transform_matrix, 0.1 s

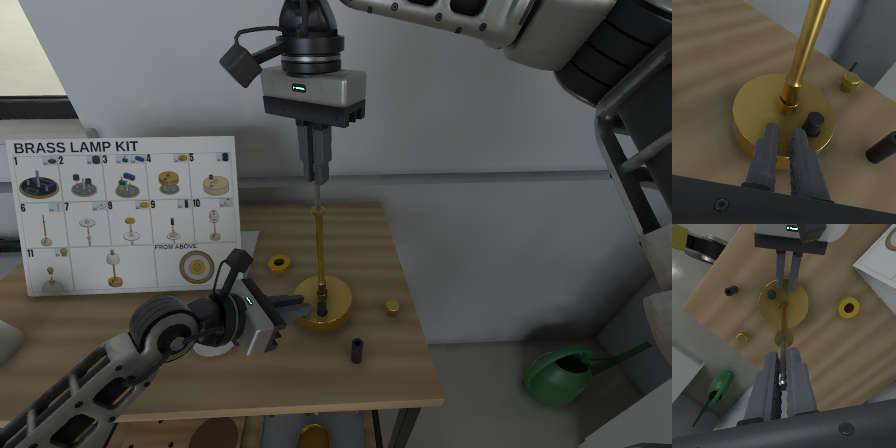R 442 -154 1083, 0 0 -100, 83 56 0, 7. L 429 -107 847, 22 -83 -51, -97 -26 -1, 12. Base. Head -24 36. Camera 119 -36 1249, 74 -33 -59, -41 -91 0
right matrix: -0.561 0.828 0.002 0.442 0.828 0.561 -0.002 -0.154 -0.002 0.001 -1.000 1.083; gripper: 0.007
left matrix: 0.126 -0.966 0.224 0.429 -0.492 -0.257 -0.832 -0.107 0.862 -0.005 -0.507 0.847; gripper: 0.012
base: 0.000 0.000 0.000
head: -0.426 0.630

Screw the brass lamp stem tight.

right matrix: -0.128 0.992 0.000 0.444 0.992 0.128 -0.002 -0.154 -0.002 0.000 -1.000 1.082; gripper: 0.000
left matrix: 0.136 -0.966 0.218 0.429 -0.512 -0.257 -0.820 -0.106 0.848 0.000 -0.530 0.838
